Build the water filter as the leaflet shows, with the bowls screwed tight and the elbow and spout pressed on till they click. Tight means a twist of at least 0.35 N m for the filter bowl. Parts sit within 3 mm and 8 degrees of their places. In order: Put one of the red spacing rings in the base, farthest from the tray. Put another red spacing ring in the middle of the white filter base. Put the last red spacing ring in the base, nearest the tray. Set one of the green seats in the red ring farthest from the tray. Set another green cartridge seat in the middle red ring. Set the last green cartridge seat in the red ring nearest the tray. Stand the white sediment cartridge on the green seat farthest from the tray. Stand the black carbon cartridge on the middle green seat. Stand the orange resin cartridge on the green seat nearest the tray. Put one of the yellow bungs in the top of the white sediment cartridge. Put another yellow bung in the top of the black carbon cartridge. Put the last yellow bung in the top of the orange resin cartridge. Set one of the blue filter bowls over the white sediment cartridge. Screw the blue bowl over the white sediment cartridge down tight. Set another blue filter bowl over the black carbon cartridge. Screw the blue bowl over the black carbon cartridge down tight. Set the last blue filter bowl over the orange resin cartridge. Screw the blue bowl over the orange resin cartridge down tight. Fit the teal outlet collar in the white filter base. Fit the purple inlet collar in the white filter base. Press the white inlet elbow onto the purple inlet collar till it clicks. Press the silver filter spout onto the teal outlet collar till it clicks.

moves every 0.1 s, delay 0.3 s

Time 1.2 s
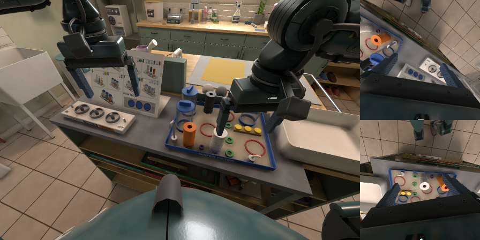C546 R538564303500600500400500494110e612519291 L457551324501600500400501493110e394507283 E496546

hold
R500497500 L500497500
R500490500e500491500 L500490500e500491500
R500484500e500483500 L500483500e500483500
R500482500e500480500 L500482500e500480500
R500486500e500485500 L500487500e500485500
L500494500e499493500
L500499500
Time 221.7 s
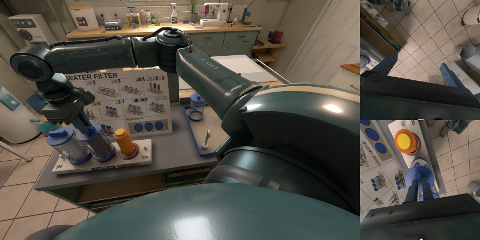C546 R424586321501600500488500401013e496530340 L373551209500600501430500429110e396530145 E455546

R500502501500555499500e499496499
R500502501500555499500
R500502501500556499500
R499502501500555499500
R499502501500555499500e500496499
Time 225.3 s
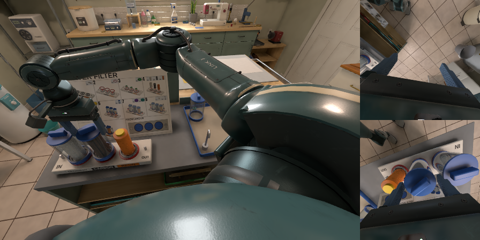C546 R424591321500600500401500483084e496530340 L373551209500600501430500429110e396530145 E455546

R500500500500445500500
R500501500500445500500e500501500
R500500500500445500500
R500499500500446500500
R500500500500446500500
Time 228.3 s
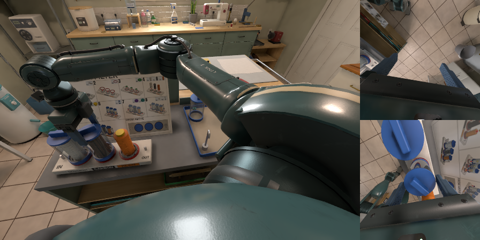C546 R424591321501600500497500600076e496534340 L373552209500600501430500429110e396530145 E455546

hold
R500500501500512500500
R500500501500534500500
R500501501500549500500e500498500
R500501501500554500500
R500501501500555500500
R500501501500556500500e500498500
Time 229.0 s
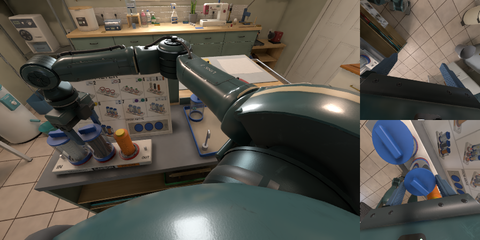C546 R424591321501600500538500593075e496534341 L373551209500600501430500429110e396530145 E455546

R500501501500555500500
R500501501500555500500
R500501501500555500500e500499500
R500501501500555500500
R500501501500555500500e501497500
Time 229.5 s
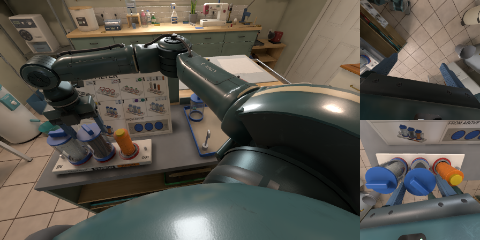C546 R424591321500600500597500525075e497534341 L373551209500600501430501429110e396530145 E455546

R501501501500555500500
R501501501499555500500
R501501501499555500500e500496500
R501501501499555499500
R501501501499555499500
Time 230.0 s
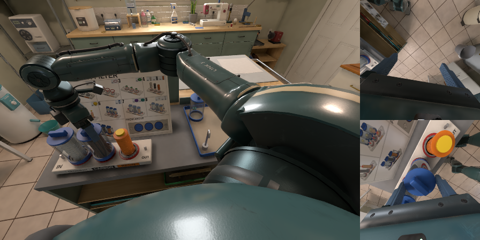C546 R424591321500600500572500430075e497533341 L373551209500600501430501429110e396530145 E455546

R501501500499554499500
R501501500499555499500
R501501500499555500500e500498500
R500501500499555500500
R500501500499555500500e502495500
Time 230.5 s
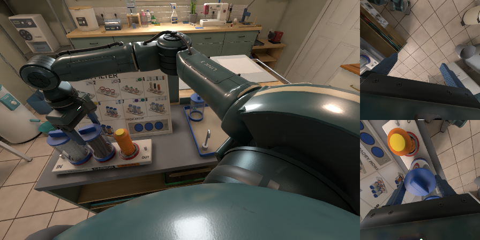C546 R424591321500600501479501402075e497532340 L373551209500600501430501429110e396530145 E455546

R500501500499555501500
R500501500499554501500
R500501500499555501500
R500501500499555501500e503496501
R500501500500554501500
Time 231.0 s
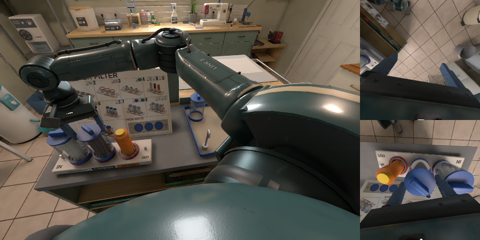C546 R424592321501600500403501478075e496530340 L373551209500600501430501429110e396530145 E455546

R500501500500554501500
R500501501500554500500
R500501501500543500500
R500501501501521500500
hold
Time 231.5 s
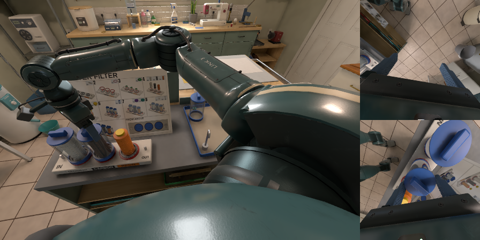C546 R424592321501600499423501564075e496529340 L373551209500600501430500429110e396530145 E455546

hold
R500501501500500500510
R500501501500500500509
hold
hold
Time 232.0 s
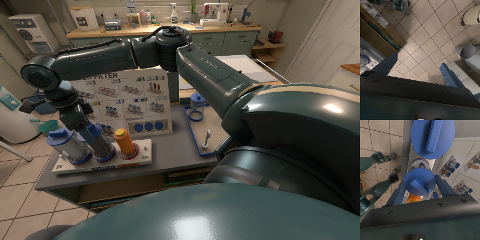C546 R424592321500600500445501583075e496529340 L373551209500600501430500429110e396530145 E455546

R500499499501496500500
R500499499501478500500e499497499
R500500500500459500500
R500500500500451500500
R500500500500450500500e502502501
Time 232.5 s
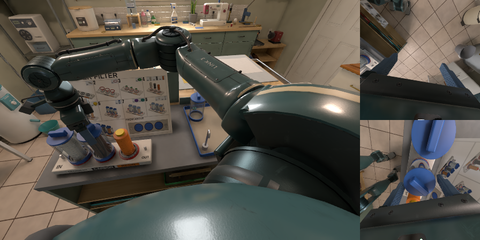C546 R424592321501600500440500580084e496529340 L373551209500600501430500429110e396530145 E455546

R500500500500449500500
R500500500500449500500
R500500500500449500500e499503500
R500500500500449500500
R500500500500449500500e500500500
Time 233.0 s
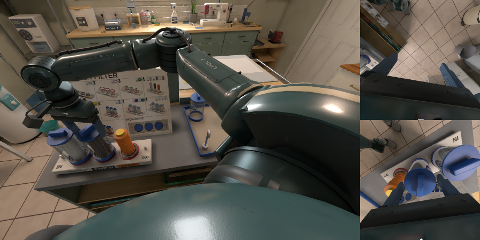C546 R424592321501600500400501501084e496530340 L373551209500600501430500429110e396530145 E455546

R500500500500449500500
R500500500500449500500
R500500500500449500500e500502500
R500500500500449500500
R500500500500449500500
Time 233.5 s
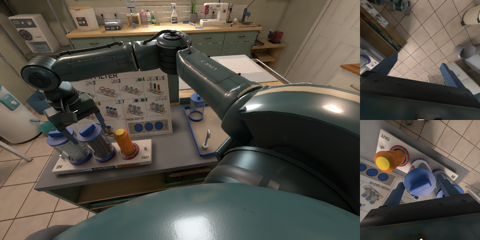C546 R424592321501600500442500419084e496531340 L373551209500600501430500429110e396530145 E455546

R500500500500449500500e500500500
R500500500500449500500
R500500500500449501500
R500500500500449501500
R500500500501449500500e501499500
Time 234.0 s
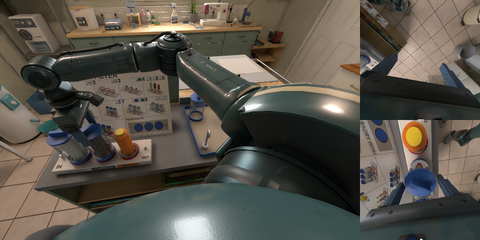C546 R424592321501600500533500406084e496532340 L373551209500600501430500429110e396530145 E455546

R500500500501449500500
R500500500500449500500
R500500500500449500500e500500500
R500500500500449500500
R500500500500449500500
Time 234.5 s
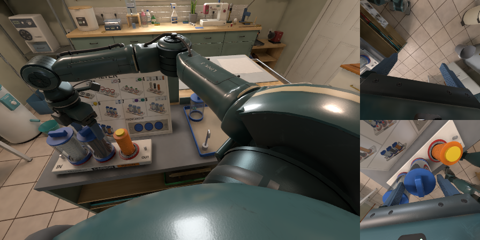C546 R424592321500600500596500472084e497533341 L373551209500600501430501429110e396530145 E455546

R500501500500449500500
R499500500500449501500e500499500
R500500500500449501500
R500499500501449500500
R500499500501449500500
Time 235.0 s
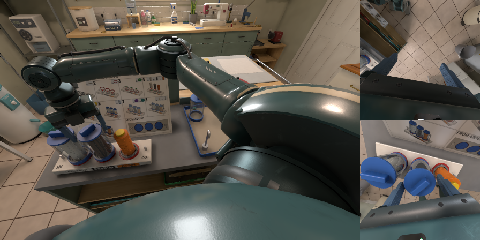C546 R424592321501600500578500563084e496535340 L373551209500600501430500429110e396530145 E455546

R500500500500453500500e500500500
R500501500500470500500
R500500501
hold
hold
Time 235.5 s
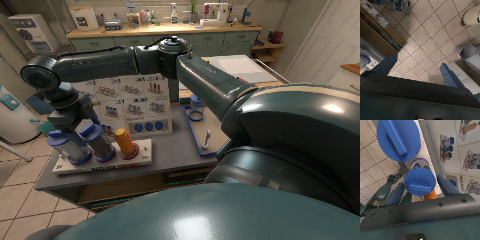C546 R424592321501600500499500600084e497535341 L373551209500600501430500429110e396530145 E455546

hold
hold
R500499500
R500498500
hold
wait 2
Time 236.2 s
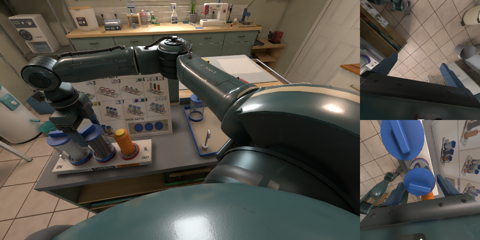C546 R424592321500600500496500600084e497535341 L373552209500600501430500429110e396530145 E455546

R500500500500500500495
hold
R500500500500500500495
R500500500500500500495
hold
R500500501500500500495
hold
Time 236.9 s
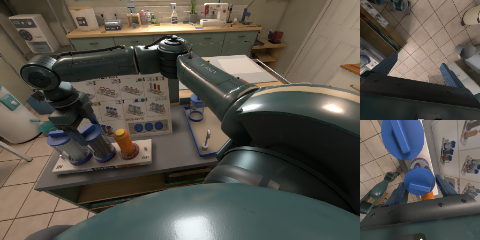C546 R424591321500600500496500600078e497535341 L373552209500600501430500429110e396530145 E455546

hold
R500500501500512500500
R500500501500534500500
R500501501500549500500e501496500
R500501501500554500500
R500501501500555500500
R500501501500555500500
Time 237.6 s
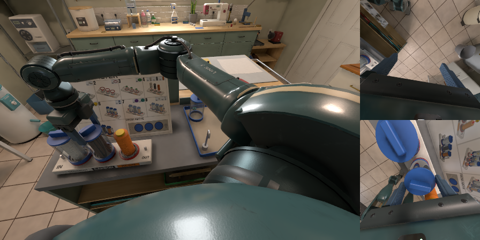C546 R424592321500600500518500598075e497535341 L373552209500600501430501429110e396530145 E455546

R500501501500555500500e501497500
R500501502499555500500
R500501502499556500500
R500501502500556500500
R500501502501555500500e500498500
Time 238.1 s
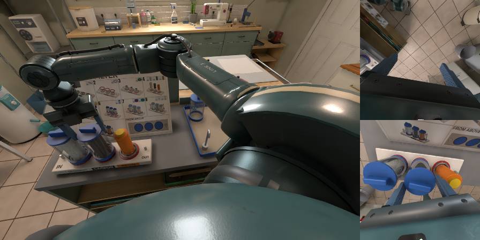C546 R424591321501600500596499527075e496533340 L373551209500600501430500429110e396530146 E455546

R500501502500555500500
R500501502500555500500e500497500
R500501502500555499500
R500501501500555499500
R500501501500555499500e499497499
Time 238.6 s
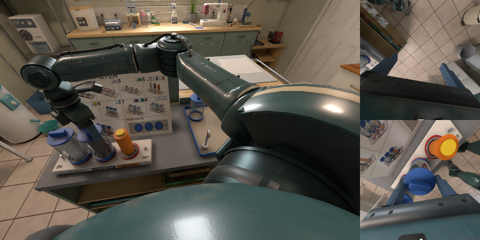C546 R424592321500600500580500440075e497533341 L373551209500600501430501429110e396530145 E455546

R500501501500556500500
R500501501500556500500
R500501501499555500500e500498500
R500501501499555500500
R500501501500555500500
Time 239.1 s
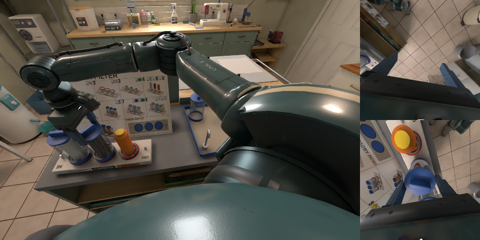C546 R424592321500600500490500401075e496532340 L373551209500600501430501429110e396530145 E455546

R500501501500555500500e501497500
R500501501500555500500
R500501501500555500500
R500501501500555500500e501496500
R500501501500555500500
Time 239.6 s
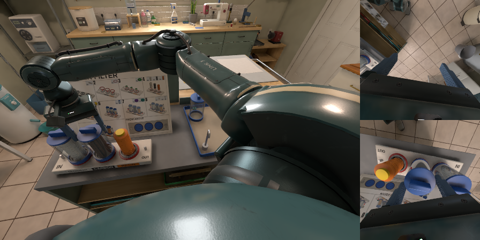C546 R424592321501600500410501457075e496531340 L373551209500600501430500429110e396530145 E455546

R500501501500555500500
R500501501500555500500e499496499
R500501501500543500500
R500501501500521500500
hold
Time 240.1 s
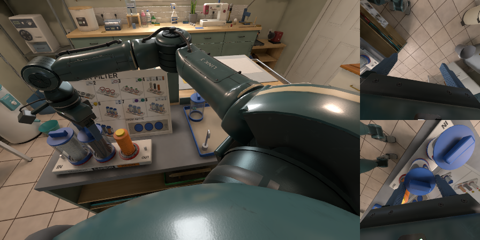C546 R424592321501600500416500555075e496530340 L373551209500600501430500429110e396530145 E455546

hold
R500501501500500500510
R500501501500500500509
hold
hold
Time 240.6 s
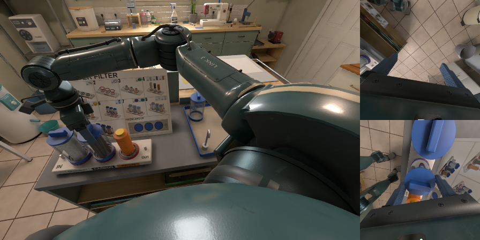C546 R424592321500600500443500583075e496528340 L373551209500600501430501429110e396530146 E455546

R499499499500496500500
R499499499500477500500
R500500500500457500500
R501501500500447500500e501503501
R500500500500446500500
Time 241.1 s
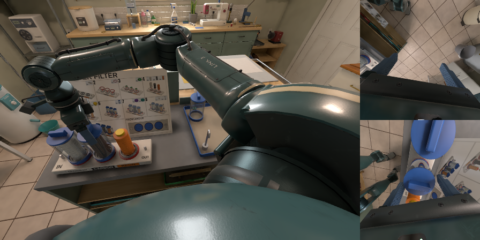C546 R424592322500600500442500581084e496528340 L373551209500600501430500429110e396530145 E455546

R500500500500446500500
R500500500500445500500e500501500
R500500500500445500500
R500500500500445500500
R500500500500446500500e500501500
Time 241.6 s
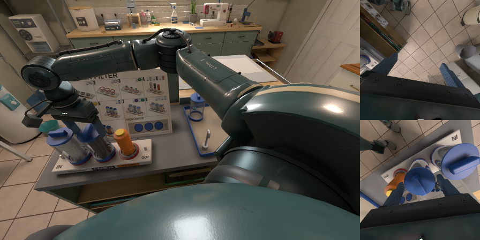C546 R424592321501600500400501503084e496531340 L373551209500600501430500429110e396530145 E455546

R500500500500446501500
R500500500500446501500
R501501500501445500500e499502500
R500500500501445500500
R499499500500446500500
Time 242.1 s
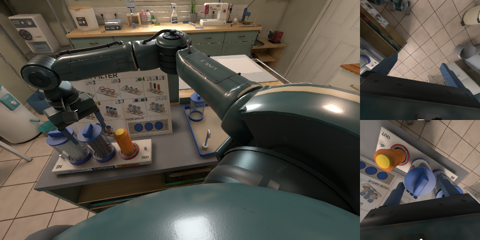C546 R424592321500600500445500416084e497531340 L373551209500600501430500429110e396530145 E455546

R500500500500446500500e500501500
R500500500500446500500
R500500500501445500500
R500500500501445500500e500501500
R500501500500445500500
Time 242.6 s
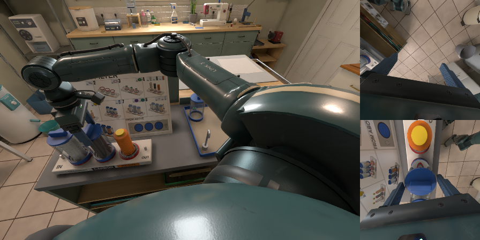C546 R424592321500600500543500410084e497533340 L373551209500600501430500429110e396530145 E455546

R500500500500446500500e500500500
R500500500500446500500
R500499500500446500500
R500500500500446500500e500501500
R500500500500446501500
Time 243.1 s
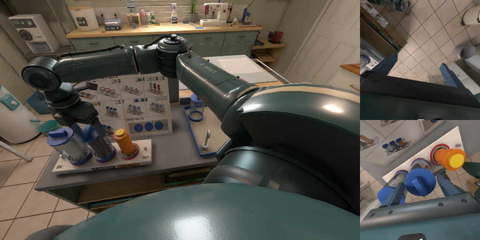C546 R424592321501600500600499490084e496534340 L373551209500600501430500429110e396530145 E455546

R500500500500445501500e502499501
R500500500500445500500
R500500500501446500500
R500500500500450500500
R500500501500468500500e500499500
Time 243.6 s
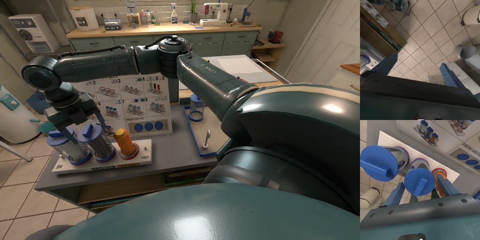C546 R424592321500600500561500580084e497534341 L373551209500600501430500429110e396530145 E455546

R500500500500488500500
hold
hold
R500500500500501500495
hold
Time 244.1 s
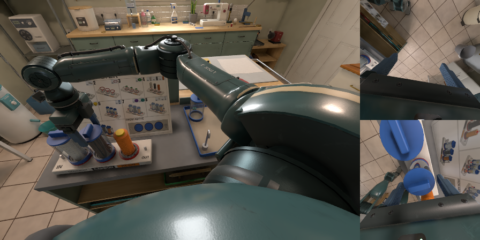C546 R424592321500600500495500600084e496535341 L373551209500600501430500429110e396530145 E455546

R500500501500500500495
hold
R500500501500500500495
hold
R500500501500504500500
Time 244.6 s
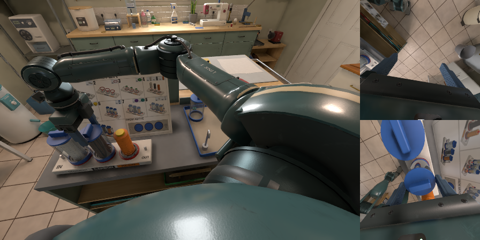C546 R424592321501600500495500600076e496535341 L373551209500600501430501429110e396530145 E455546

R500500501500522500500
R500500501500541500500
R500500501500550500500e500498500
R500500501500551500500
R500500501500551500500
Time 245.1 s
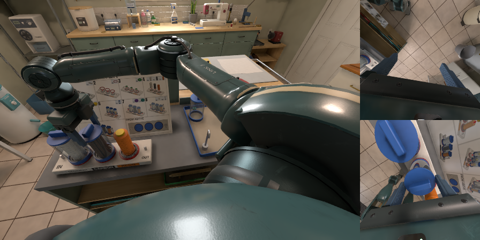C546 R424592321500600500518500598075e496535341 L373551209500600501430501429110e396530145 E455546

R500500501500552500500e501497500
R500501502500552500500
R500501502500551500500
R500501502500551500500
R500501501500552500500e500498500
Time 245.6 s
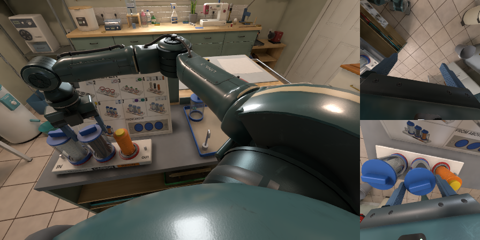C546 R424592321500600500591500542075e497534341 L373551209500600501430500429110e396530145 E455546

R500501501500552500500
R500501501500551500500
R500501502500551500500e501496500
R500501502500552500500
R500501501500552500500
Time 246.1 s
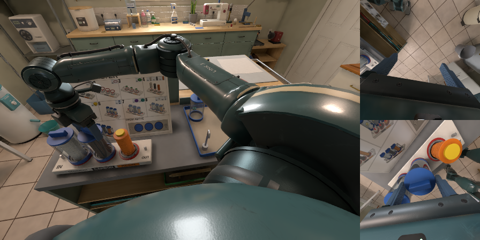C546 R424592321500600500587500450075e496534341 L373551209500600501430501429110e396530145 E455546

R500501501499551500500
R500501501499551500500e500498500
R500501501499552500500
R500501501499552500500
R500501501499551500500e500498500
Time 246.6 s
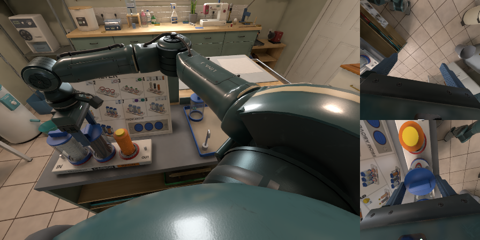C546 R424592321500600500509500400075e496533340 L373551209500600501430501429110e396530145 E455546

R500501501499551500500
R500501501499552500500
R500501501499552500500e501497500
R500501501499550500500
R500501501500539501500
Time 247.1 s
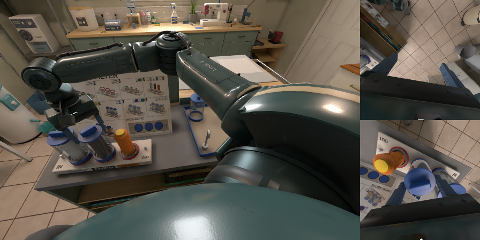C546 R424593321501600501417501444075e496532340 L373551209500600501430501429110e396530145 E455546

R500501501500528501500
R500501501500524501500
R500500500499524500500
R500500500499526500500
R500500501500524500500
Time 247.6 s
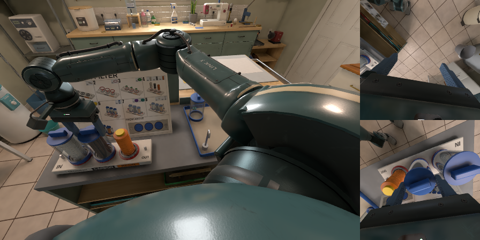C546 R424593321500600500400500502075e496531340 L373551209500600501430500429110e396530145 E455546

R500500500500515500500
hold
R499500500500503500500
hold
hold
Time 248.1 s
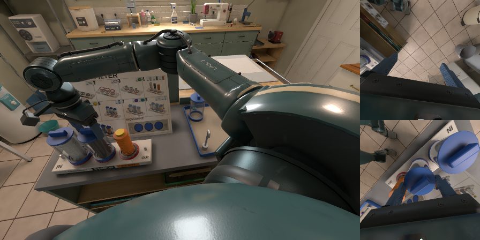C546 R424593322500600500406500534075e497531340 L373551209500600501430500429110e396530145 E455546

R499500500500505500492e499496499
R499501500500509500500
R499501500500516500500
R499501500500523500500
R499501500500526500500
R499501500500528501500
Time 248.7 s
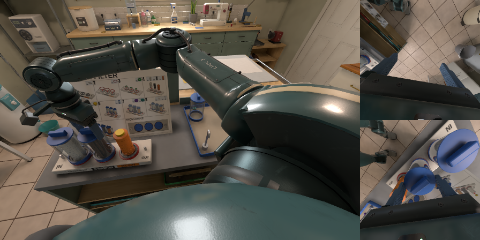C546 R424593322500600500407500538075e496530340 L373551209500600501430500429110e396530145 E455546

R499500501500528500500
R499500501500525499500
R499500501500516501500
R498500500500508502500
hold
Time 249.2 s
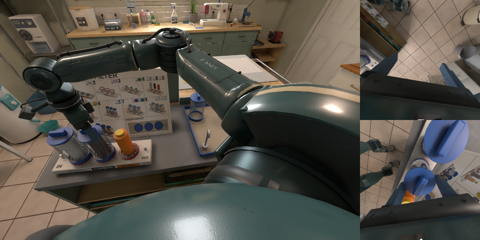C546 R424593321501600500429501570075e496530340 L373551209500600501430500429110e396530145 E455546

hold
R498500501501505501510
R498500501501504501509
hold
R500500499
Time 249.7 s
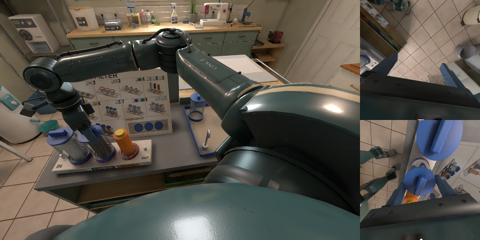C546 R424593321501600499437501577075e496530340 L373551209500600501430500429110e396530145 E455546

R501497499e501495500
R500494500500501500500e500493499
R500487500
R501479500
R503468501500499500500
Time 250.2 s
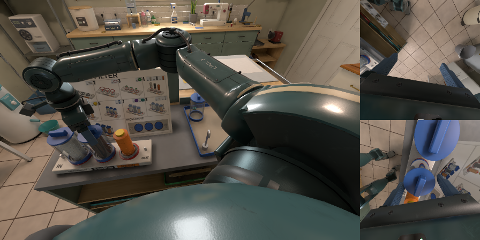C546 R424593321500600500439500579084e496529340 L373551209500600501430500429110e396530145 E455546

R507458504500498500500
R515458509500496500493
R526465515500492500500
R535478521500490500493e536490514
R541492525500489500493e541495515
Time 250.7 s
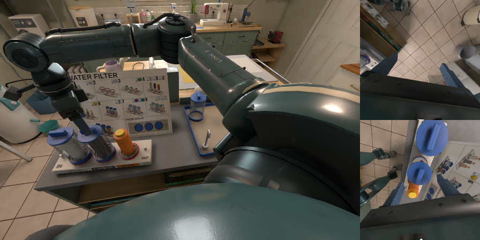C546 R425578322500600500439500579084e499523340 L373551209500600501430501429110e396530145 E455546

R543503526500488499493
R543508527500488499493
R542510527500488500493
R542511526500488500493
R543511526500488499493
